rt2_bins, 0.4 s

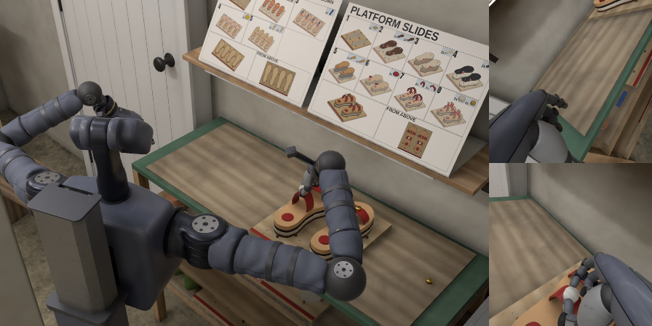R 436 -344 926, -5 34 -94, 99 15 0, 9, tips 17 29 107, 18 62 108, 6 44 68, -10 42 60, -21 40 54. L 462 222 921, 0 0 -100, -64 77 0, 72, tips 15 12 123, 15 -105 123, 6 -43 74, -10 -41 66, -22 -39 60. Base. Camera -837 -717 1991, 74 32 -59, 39 -92 -1

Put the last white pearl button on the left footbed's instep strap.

0 128 128 124 128 128 128 242 128 128 128 128 128 128 128 128 128 128 128 128 128 128 128 128 128 128 128 128 128 65 128 128 128 128 128 128 128 128 128 128 128 128 128 128 128 128 128 128
